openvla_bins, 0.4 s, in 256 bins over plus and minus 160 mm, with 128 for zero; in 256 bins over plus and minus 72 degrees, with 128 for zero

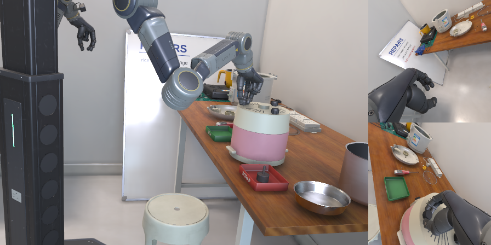R 216 -79 1247, -9 96 28, 64 -16 75, 18, tips 15 31 124, 24 64 125, 6 63 125, -10 41 57, -21 41 51. L -440 -336 1544, -9 96 28, -60 17 -78, 23, tips 15 -28 124, 24 -66 126, 7 -66 125, -10 -40 66, -22 -39 60. Base. Camera 460, 9 -96 -28

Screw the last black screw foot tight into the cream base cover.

127 127 129 122 200 149 9 128 128 128 128 128 128 128 128 128 128 130 127 128 128 128 128 128 128 128 128 128 62 128 128 128 128 128 128 128 128 128 128 128 128 128 128 128 128 128 128
